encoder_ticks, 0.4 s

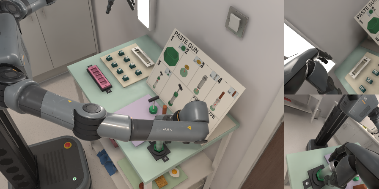R joints 74 65 -93 42 -51 109 31, 537 -399 91, -4 0 -100, -76 65 3, 39, tips 16 19 123, 26 75 124, 6 75 125, -13 41 66. L joints 46 62 -21 123 57 -97 51, 572 219 268, 0 0 -100, -100 0 0, 96, tips 17 13 122, 29 -106 123, 6 -107 125, -18 -107 121. Torso joints 610. Base. Camera 287 -934 1038, 21 61 -76, 95 -32 0
2886,2782,995,2525,1470,3289,2399,39,16,19,123,26,75,124,6,75,125,-13,41,66,2567,2751,1806,3445,2697,944,2629,96,17,13,122,29,-106,123,6,-107,125,-18,-107,121,610,0,0,2048

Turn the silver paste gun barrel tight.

3005,2749,891,2651,1187,3316,1921,39,16,19,123,26,75,124,6,74,125,-13,40,66,2563,2751,1805,3446,2693,947,2629,96,17,13,122,29,-106,123,6,-107,125,-18,-107,121,613,0,0,2048
